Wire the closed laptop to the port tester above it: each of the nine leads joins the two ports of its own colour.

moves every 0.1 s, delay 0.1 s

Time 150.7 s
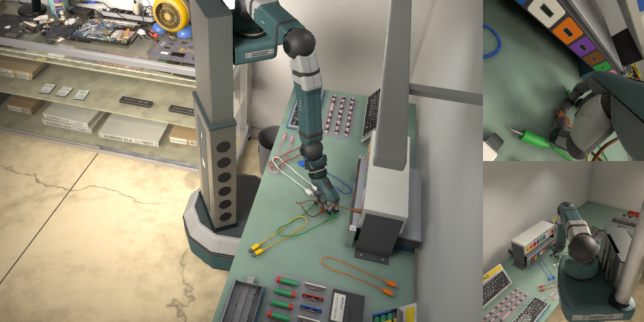C544 R576815517489599492558500418002t518534606i519558608m507545562e547682575

R500501500508520487500i500493497
R500501500506520487500t501505497
R501501500505520486500t501506497i501492496
R501501500505520486500
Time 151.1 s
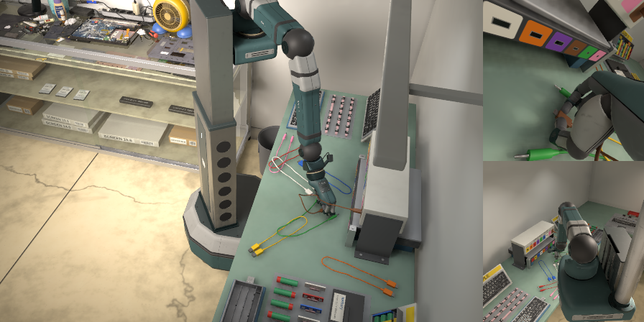C544 R577815517506600501534499406002t518534606i518558609m507545562e546682574

R500501501504520485500
R500502501502519485500
R501502501501519484500
R501502502500519483500
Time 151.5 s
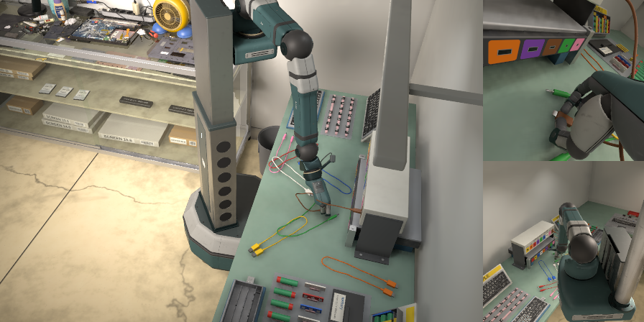C544 R578815517529596501506499400002t518534606i518558609m507545562e546683574

R501502502499518483500
R500502502498517482500
R500502502497516481500
R501503501495514480500
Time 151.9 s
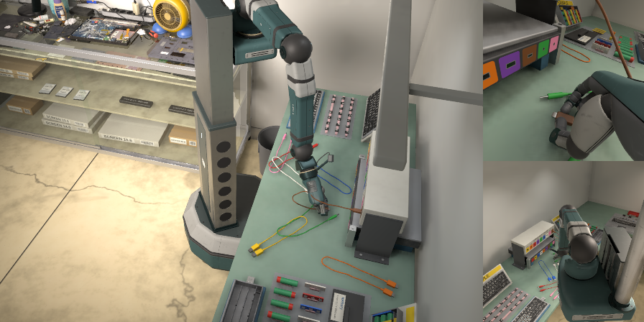C544 R579815518552585489480500402002t518534606i518558609m507545562e545687574

R501503501493513480500
R501503502492512479500
R500503501493510480500
R500503501494507484500
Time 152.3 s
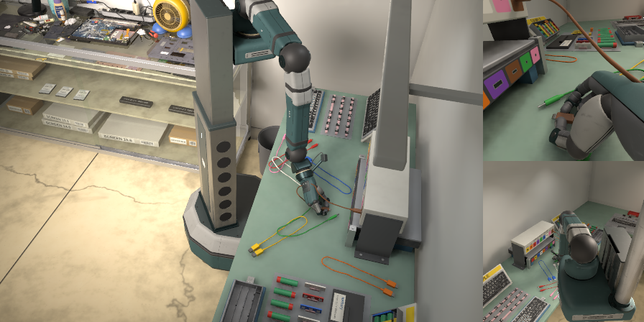C544 R580815517571564471463499407002t518534606i518558609m507545562e545697574

R501502501496505489500
hold
R501503501
hold
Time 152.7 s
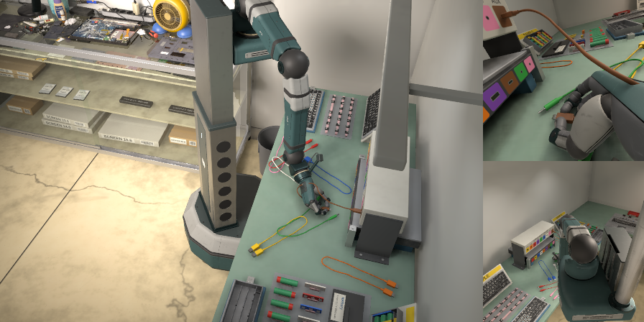C544 R580814517576556466459500409002t518534606i518558609m506545562e545700575

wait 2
R501500501t501512494i503487492m500500501
R501496501t502518490i504481488
R503490498501500501500t502519489i505480487
R505485494501499502500t502516491i504483489
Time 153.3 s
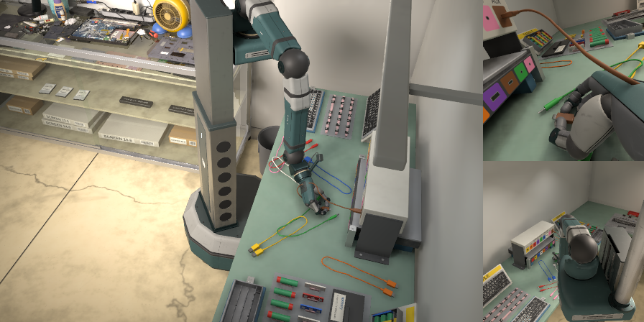C544 R580813517575557467459500409002t518534606i518557609m506545563e545698575

R508481487503498505500t501512494i503487492m500501499
R511479482505496508500t500509495i502490494
R514480481506496508500t500510495i502489493m500500499
R514484484505496507500t500509495i502490494
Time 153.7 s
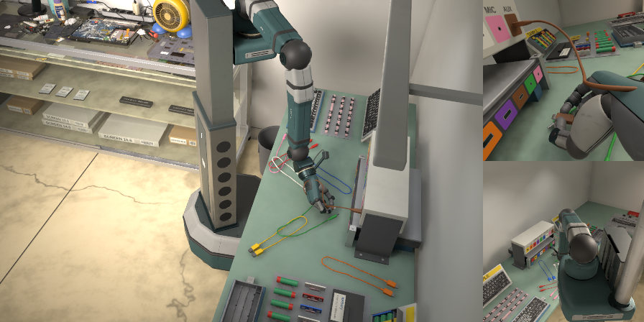C544 R585805510571565474463503407002t518534606i518557609m506546562e546687574

R513489489t501510495i503489493
R511494494501498501500
R506498498m500500501
Ri498490494
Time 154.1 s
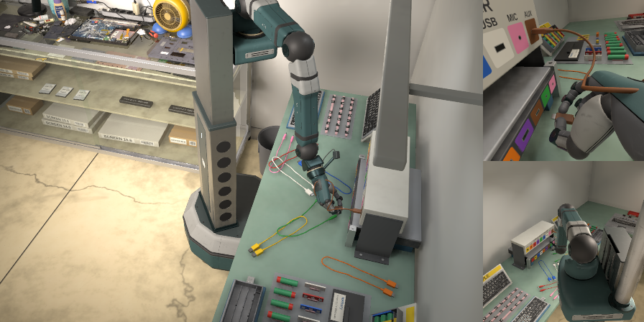C544 R589802508569568478466504406002t518534606i523556609m506545562e547684575

hold
hold
hold
hold
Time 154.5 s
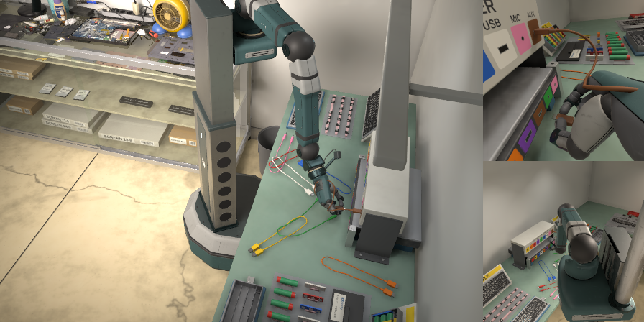C544 R589802508570568478466504406002t517534607i519557609m506545563e547684574

R501499500
R502498500501499502500
R504496499501498504500
R508495498502497504500
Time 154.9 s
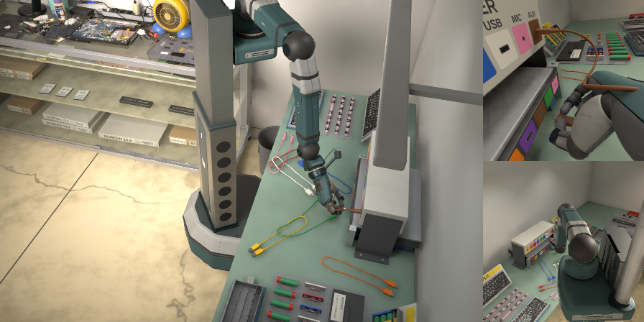C544 R590801508569570479467504406002t518534607i518557609m506545563e548683575

R511495498502497504500
R509497498
R505499499
R503500499500500500500
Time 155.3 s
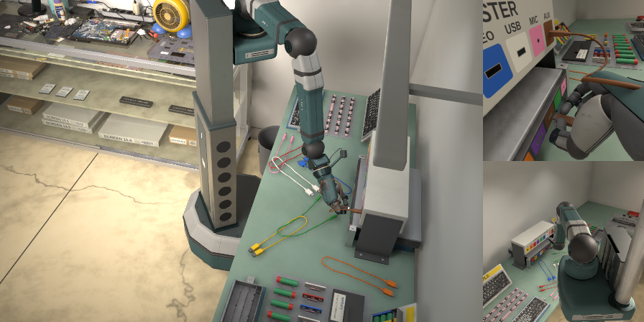C544 R593800507566573483470505405002t518534607i518557609m506545563e549682575

hold
R502500500
R503500499500500500500t501512493i502487492
Rt502514492i503485491
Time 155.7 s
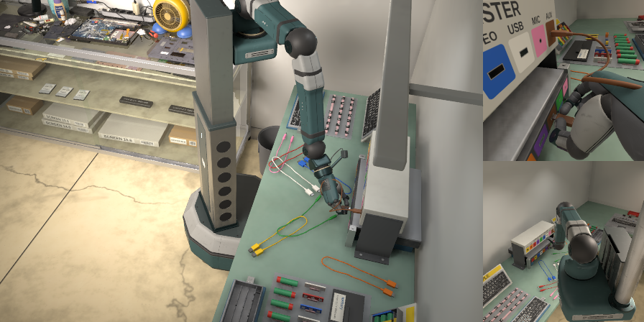C544 R594800507567573483470505405002t518534607i519557609m506545563e549682575

R503499500t502516491i501484489
Rt503517491i500482488
R501500499t504519489i503480486
R501500499500500500500t504520488i504479485
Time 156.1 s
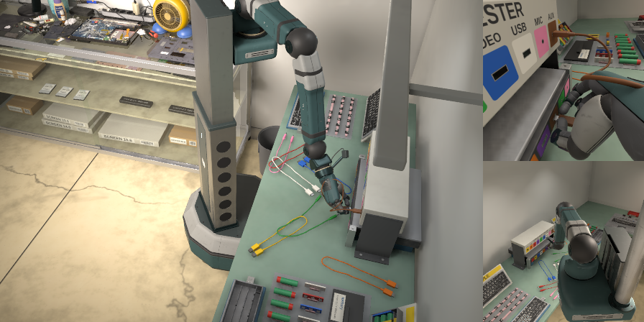C544 R594800507567573483471505405002t516534606i519557610m506545563e549682575

R502500500i504479484
R502500499500500499500t504521487
R502500499
hold
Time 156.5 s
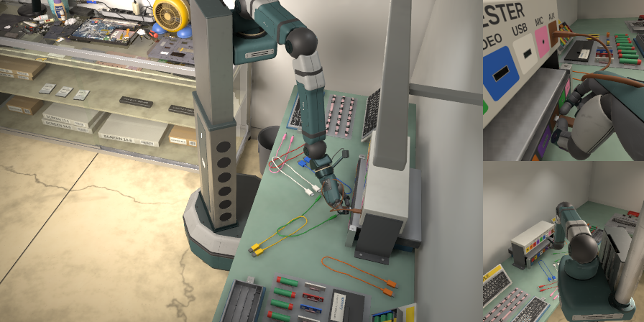C544 R595800506567572483470505405002t515534606i519557610m506545563e549682576

hold
R499500500500500500500t504517490i504482487
R497501501t504514492i503484489
R494502503500501500500t504512494i503486491
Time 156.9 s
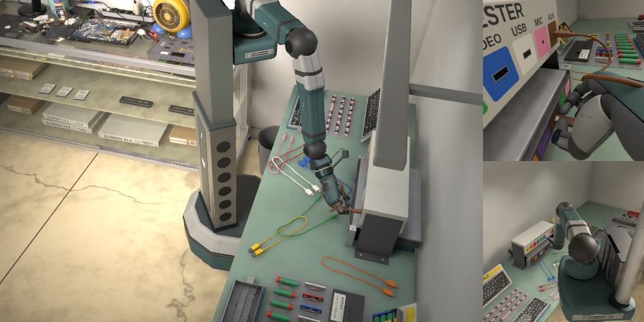C544 R594800507567572483470505405002t516534607i518557610m506545563e549682575

R492504506499501499500t503509496i502490494m500500499
R490509511498502497500t502505498i502493496
R489515517497502496500m500500501
R489517520495502495500t501505498i501494496
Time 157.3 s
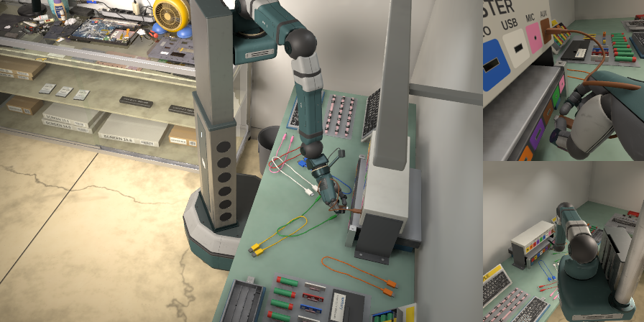C544 R591802510569570480468504405002t517534607i519557610m506545562e549685575

R489519521495502495500m500499502
R490518518496501496500m500499502
R492517514498501497500
R494515508499501498500i501495497m500500502
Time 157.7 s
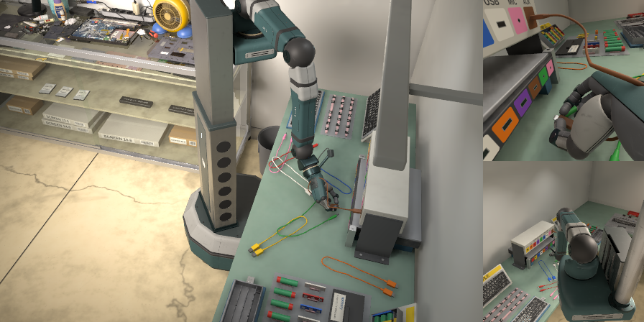C544 R586811518573564474466500406002t518533607i519556609m506544565e548693575

R496512503
R498509500
R499506500t500505498
hold
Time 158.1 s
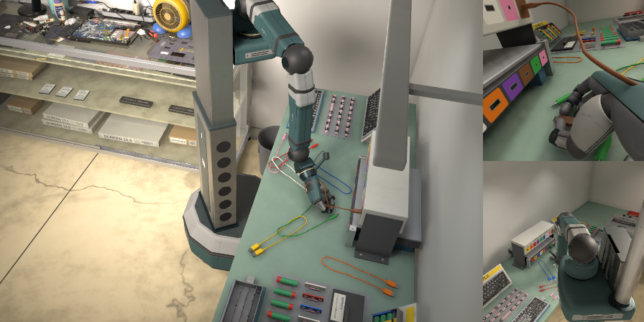C544 R585814519573563473465500406002t518533607i519556609m506544566e548697576

R500503500t499506497i500494497
Ri501494497m500500499
Rt499507497i501493497m500500498
R500500500500500500500i501493496m500501497
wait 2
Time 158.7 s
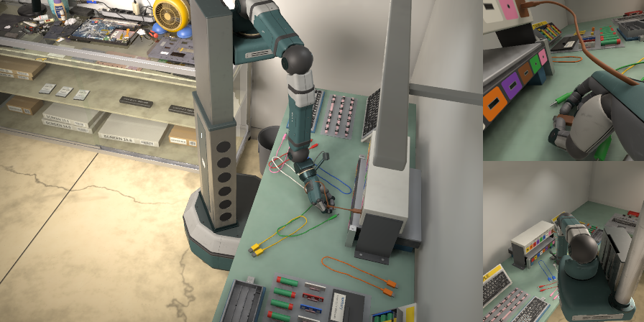C544 R585814519573563473465500406002t518533607i518556609m506545563e548697576

hold
R500500500
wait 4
R500502500t500503498i501496498
R500504501t500499500i500501500
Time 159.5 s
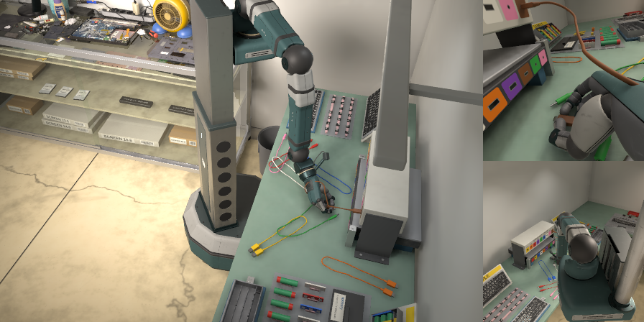C544 R585814519573563473465500406003t518533607i518556609m506545563e547697576

R499504501t500497500i500503500
R498503501501500501500t499495501i499505500
R496501501501500502500t499495501
R494501503501500502500t499497500
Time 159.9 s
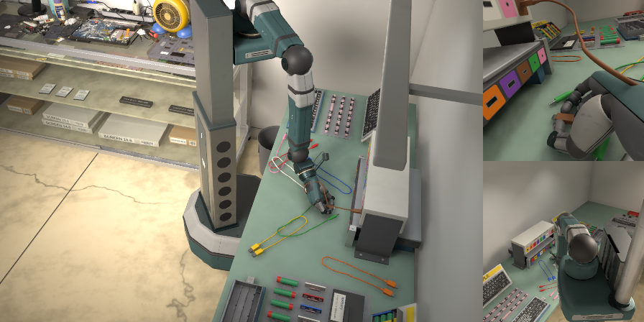C544 R584815519572564473466500406009t518529608i518560608m506545563e547697575

R493501503501500502500i500502500
R494501503501500502500
Ri500502501
Ri499502501
